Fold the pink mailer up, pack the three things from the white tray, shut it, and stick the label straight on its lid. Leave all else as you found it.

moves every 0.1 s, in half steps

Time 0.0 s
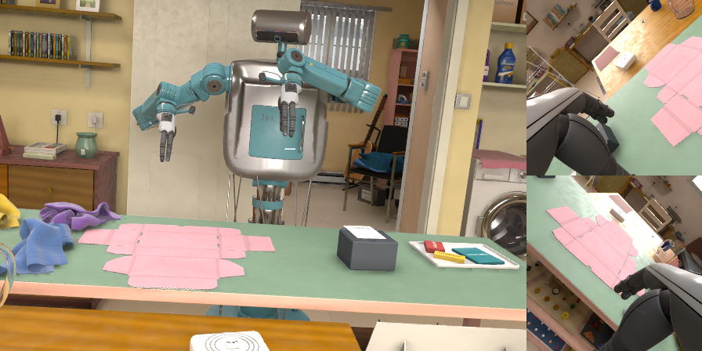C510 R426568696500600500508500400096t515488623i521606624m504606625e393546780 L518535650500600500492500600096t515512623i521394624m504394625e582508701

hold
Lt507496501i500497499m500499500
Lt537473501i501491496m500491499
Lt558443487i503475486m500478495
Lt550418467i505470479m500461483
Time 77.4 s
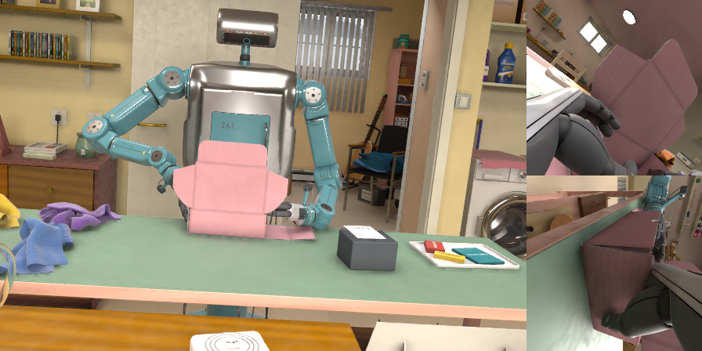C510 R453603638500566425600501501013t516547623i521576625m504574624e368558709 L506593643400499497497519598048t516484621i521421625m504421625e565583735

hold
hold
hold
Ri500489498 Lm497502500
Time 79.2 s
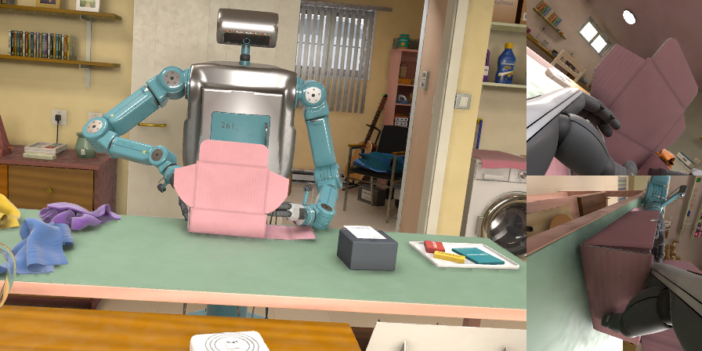C510 R453602638500566425600501501012t516547623i521575625m504573624e368557708 L506593643400499497497519598048t516484621i521421625m504420625e565583735

Rt502528485
hold
Rm500495499 Lm497504499
hold
R506498500498496492500
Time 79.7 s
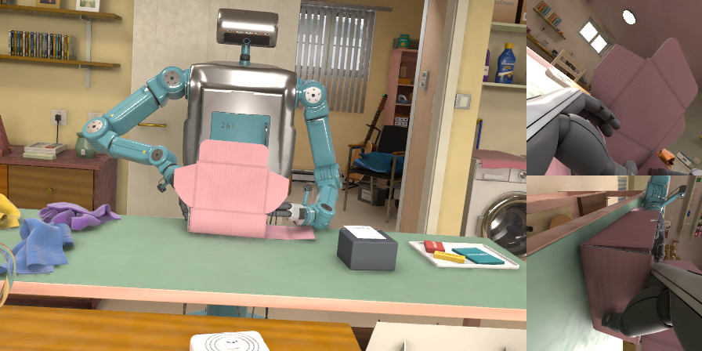C510 R453602638500566425600501501012t516547623i521575625m504573624e368557708 L506593643400499497497519598048t516484621i521421625m504421626e565583735

R504502500499498482500
R502504500499498476500 Lm497503499
R500502502497496474500
R500500502497496478500t502528484
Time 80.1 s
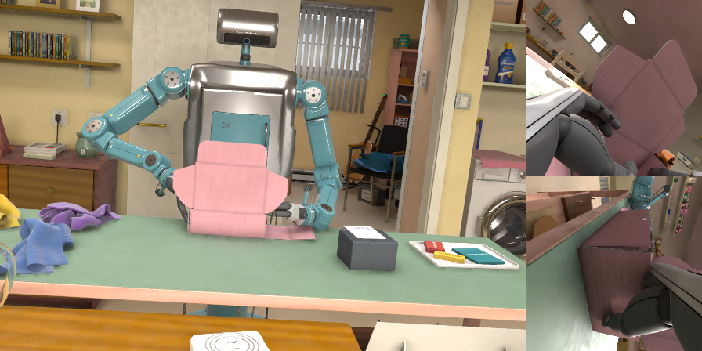C510 R452604638509566425599487500011t516548623i521574625m504574625e367557711 L506593643400499497497519598048t516484621i521421625m504421625e565583735

Rm500494498
hold
Rm500493498
Rt503528485
hold
Lm497502499
Rt502521489i499493498m500495498
R506498500496496500500t501507497i500498500m500498500
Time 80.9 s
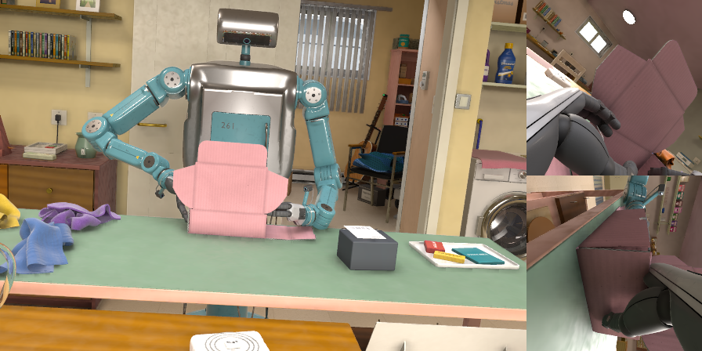C510 R452604638510566426599485499012t515547624i521574625m504574625e367557712 L506593643400499497497519598048t516484621i521421625m504421625e565583735

R508500500496496504500t500499500i500501500m500501500
R508500500496496506500t500499500i500502500m500502500
R510502500496496508500i500502500 Lm497501500
R510504500498498508500i500501500m500501500
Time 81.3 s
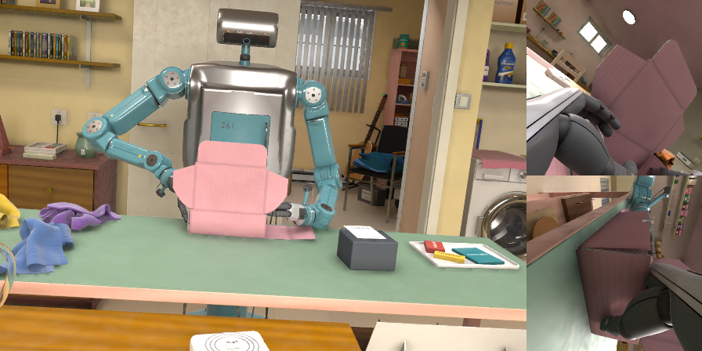C510 R454603638508565425599490501019t515542625i521576625m504576625e367558711 L506593643400499497497519598048t516484621i521421625m504420625e565583735

R510504498498498510500i500499500m500498500 Lm497502501
R510504498498498510500t500505498i500497500m500497500
R510504498498500510500i500496500m500496500
R510504498500500508500t501508497i500495500m500496500
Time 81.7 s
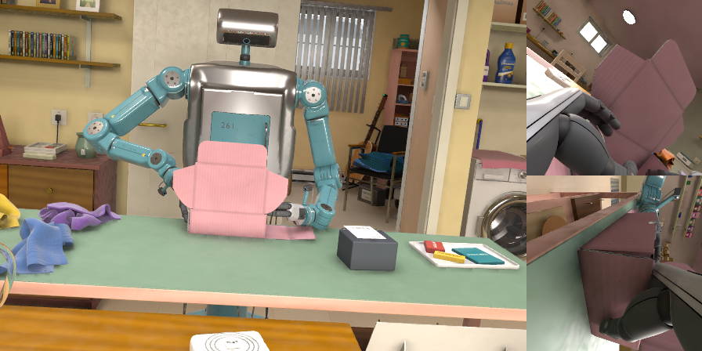C510 R454604638503565424600497502018t514539625i521572625m504572625e369559710 L506593643400499497497519598049t516484621i521421625m504420626e565583735

R512504499500500508500t501509497i500496500m500495500
Rt502511497i500496500m500495500
Rt502512496i500496500m500495500
Rt502514496i500496500m500496500 Lm497504499
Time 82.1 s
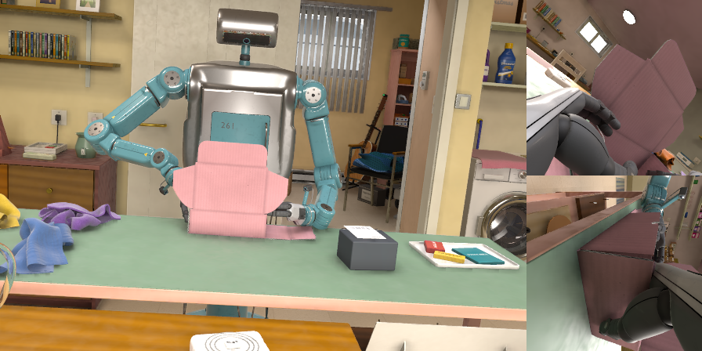C510 R455604638501565424600500501013t514539625i521568625m505566625e370559709 L506593643400499497497519598049t516484621i521421625m504420626e565583735

Rt503515495i500496500
Rt503516495i500495500
Rt503517494i500495499m500497499
Rt503518493i500495499
Rt503520493i500495499
Rt504521492i500494498m500497499 Lm497504499
hold
Rt504523491i500493498m500496499
R508504498500498500500
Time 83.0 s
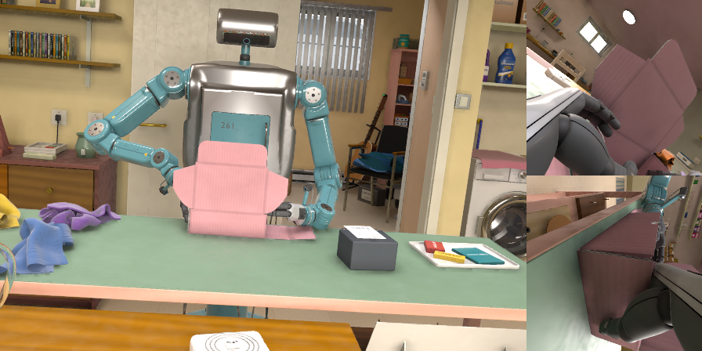C510 R455604638501565424600500501012t514539625i522567625m505566625e370559709 L506593643400499497497519598048t516484621i521421625m504421625e565583735

Rt504525490
Ri499492498
Rt505527489m500496499 Lm498503500
Rt505527488i499491498m500495498
Rt505528487
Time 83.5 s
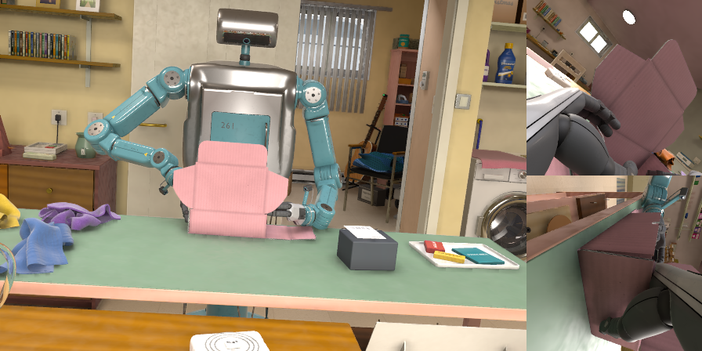C510 R455604638501565424600500502012t514540625i521567625m504566625e370559708 L506593643400499497497519598048t516484621i521421625m504421625e565583735

Rt505529487
Rt505530487i499490498 Lm497503500
Rt505530486
Rt506531485m500495498
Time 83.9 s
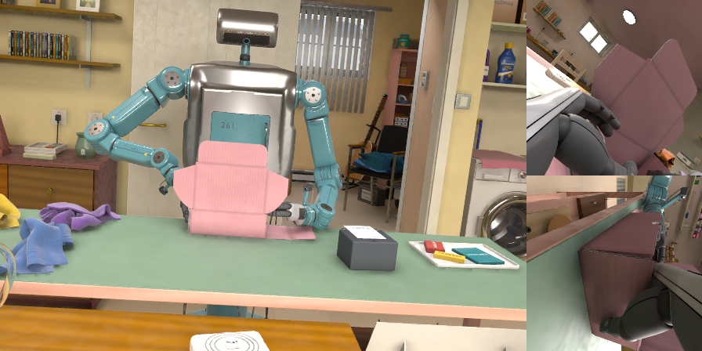C510 R455604638501565424600501502010t514541625i521566626m504565625e370559708 L506593643400499497497519598048t516484621i521421625m504421625e565583735

Ri500490497
Rt506532484m500494498 Lm497503500
hold
Rt506532483
